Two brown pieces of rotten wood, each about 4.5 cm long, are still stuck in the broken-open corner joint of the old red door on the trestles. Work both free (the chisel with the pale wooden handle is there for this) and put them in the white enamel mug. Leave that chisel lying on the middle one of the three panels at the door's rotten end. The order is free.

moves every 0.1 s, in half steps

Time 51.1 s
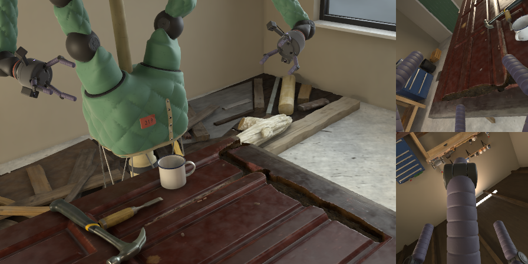C526 R404599531587517454546504588102e363513602 L554611595447518417421525556102e533539681

R498498502500500500460 L498496502
R500502500496496501460 L496500503
R503510495490492502460 L495504505504498501500
R506524491483484505500 L491510506507498505500
R509536484475476507460 L487516508511496506500
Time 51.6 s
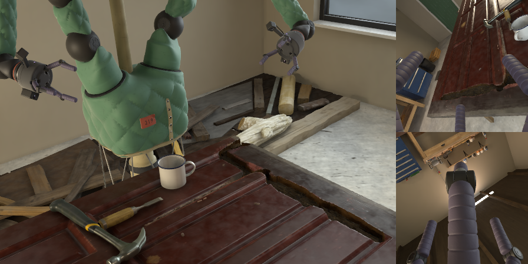C526 R405600530588516456543508590083e361515599 L554612596448519417420524556102e533539681

R513546481469470508471 L483522509514494508500
R515550479465468508500 L481524509516494507500
R515550479463468511500 L482524511516494507500
R515550481463468511500 L484524511516494507500
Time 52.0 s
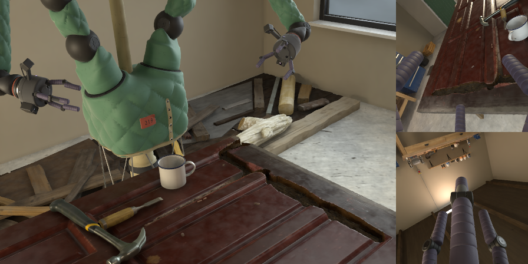C526 R407608527594513469527526593055e357523587 L551616597449523417418516555102e532538682

R515552479463468511500 L482524511516494507500
R515552481463468511500 L482524511516494507500
R515552479463466511500 L482524511516494507500
R515552479465466510500 L484526511516494507500
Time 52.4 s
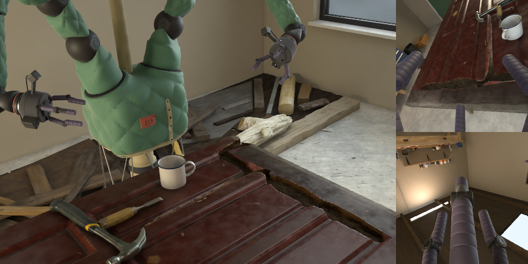C526 R409617523598514483509545589055e355532576 L548620598451528417416508553102e531537682

R515552479465466510500 L484524513516494507500
R515552479463468511500 L484526513518494509500
R515552479463468511500 L482524513518494509500
R515552481463468511500 L482524511516494509500
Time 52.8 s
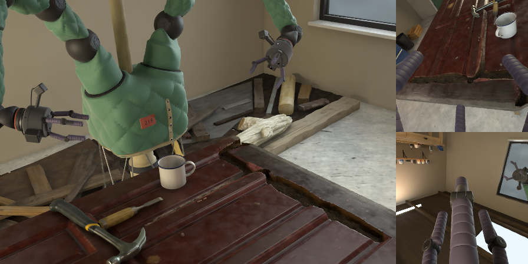C526 R412625520598517499490562578055e355540567 L546624600452533419414499550102e530537683

R515552479463468511500 L482524511516494507500
R515552479463468511500 L484524511516494507500
R515552479463468511500 L484524511516496507500
R515552479463466511500 L482526511516496507500
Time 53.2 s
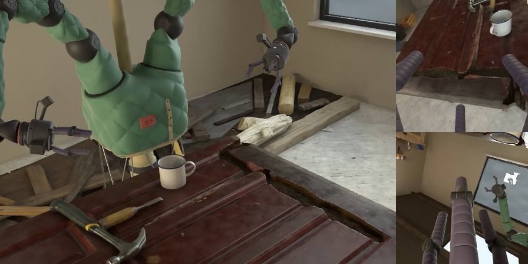C526 R414634516596524512474575561055e357548559 L543629601453538420412491547102e530536683

R515552479465466510500 L482526513516496507500
R512554477465468510500 L484526513516494507500
R512554477463468511500 L484524513516494507500
R512552477463468511500 L484524511516494509500
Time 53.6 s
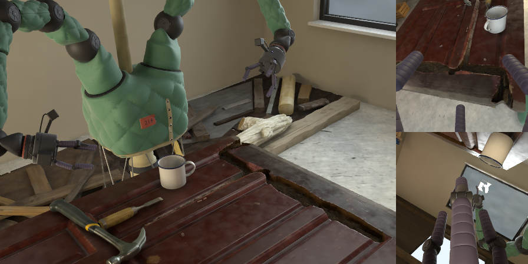C526 R417643512592532524460583539055e361555553 L541633603454543422411483543102e530536683

R514552477463468511500 L482524511516494509500
R514552477463468511500 L484524511516494507500
R515554479463466511500 L482524513516494507500
R512554477463466511500 L484524513516494507500
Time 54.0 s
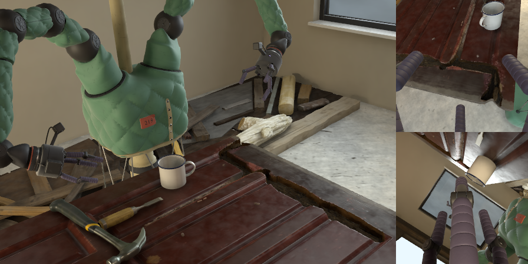C526 R419652508584543532451586514055e365561548 L538637604454547425411476539102e529536683

R512554477463466511500 L482524513516494509500
R512552476463468511500 L484526513516494507500
R514552477463468511500 L482526511516494507500
R514552477463468511500 L482526513518494507500
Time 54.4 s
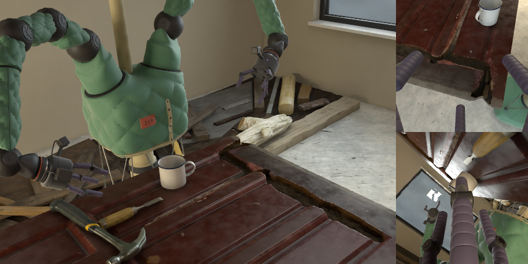C526 R421661504575554538447584487055e370567544 L535642606455551427411469533102e529536683

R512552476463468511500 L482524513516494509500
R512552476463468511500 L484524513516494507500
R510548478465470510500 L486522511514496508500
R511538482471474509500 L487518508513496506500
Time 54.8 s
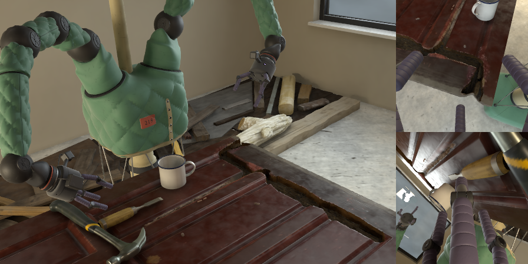C526 R423670500565565538447576462055e375571542 L533646607455555430412462527102e530537683

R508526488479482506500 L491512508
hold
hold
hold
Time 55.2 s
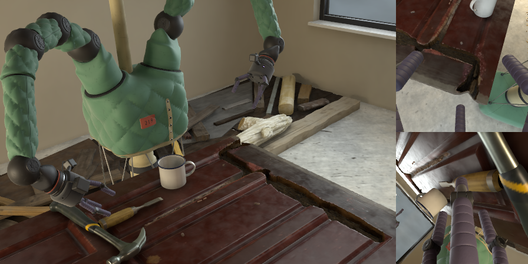C526 R424673499561570537449571451055e377572541 L532648608454557432412459525102e530537682

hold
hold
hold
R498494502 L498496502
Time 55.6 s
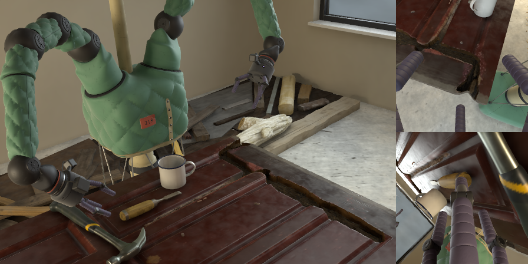C526 R424673499561570537449570451055e377572541 L532648608454557432412459525102e530537682

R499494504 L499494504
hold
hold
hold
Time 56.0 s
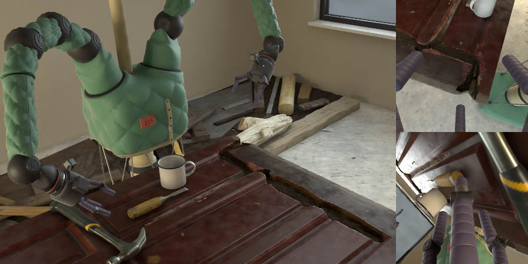C526 R424673499561570537448570451055e377572541 L532647608454557432412459525102e530537682

L500498502
hold
R505496505
R536502522
R573510544500498500500
R602516561
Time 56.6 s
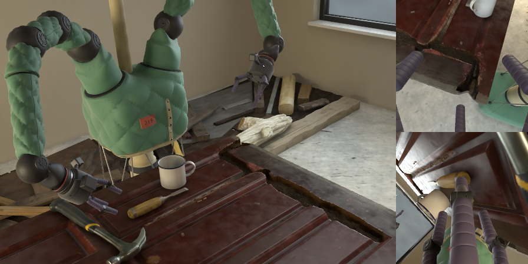C526 R430674503561570537449570451055e379571542 L532647608454557432412460525102e530537682

R611520565
R593526554500498500500
R566534541500498500500
R537544524
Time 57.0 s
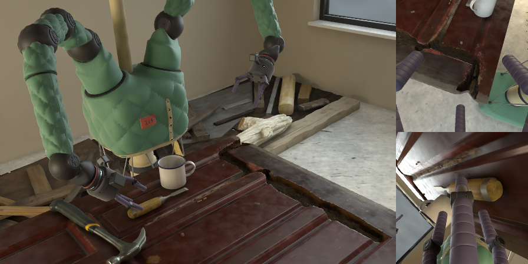C526 R444679511560570538449570450055e386570542 L532648608454557432412459525102e530537682

R517546513
R505534505
hold
hold
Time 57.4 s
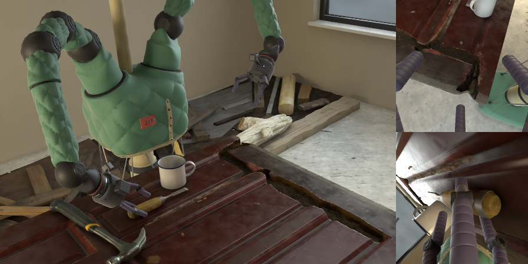C526 R446685512560570538449570450055e388575541 L532648608454557432412459525102e530537682

hold
hold
R500498502500500500460
R500498502500500500460
R500498502500500500460
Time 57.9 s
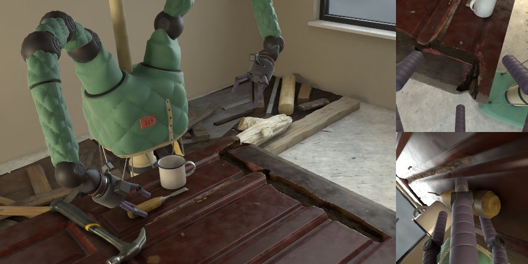C526 R446685512560570538449570450051e388575541 L532648608454557432412459525102e530537682

hold
R500496502500500500460
R498496502500500500464
hold
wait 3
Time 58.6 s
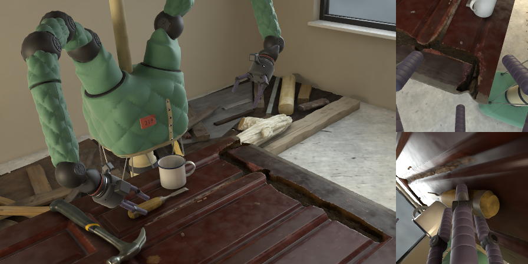C526 R446685512560570538449570450036e388575541 L532648608454557432412459525102e530537682

hold
hold
hold
R500496502
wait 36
R502492500496498503500 L498500502
R506482497491496506500 L499504504500502502500
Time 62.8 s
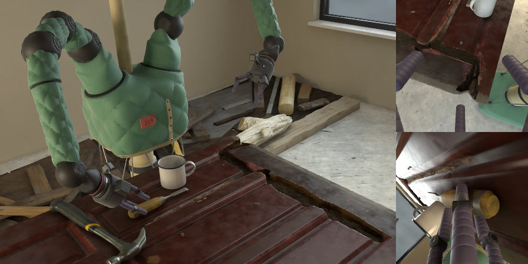C526 R446685512559571538449570450036e388575541 L532648608454557432412459525102e530537682

R511466494484490513500 L501510504498502502500
R519450493475486521500 L503516506496504503500
R525440493470482526500 L503522508496506503500
R532436496467480528500 L502524510496506503500
